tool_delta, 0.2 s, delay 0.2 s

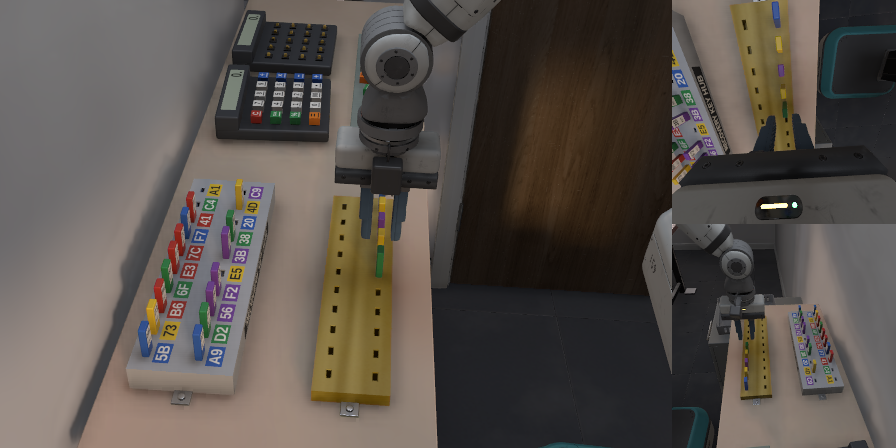R 68 577 735, -1 100 0, 100 1 -6, 23. Camera 636, 2 62 79, 100 -3 0

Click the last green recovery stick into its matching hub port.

R501502513500500500500
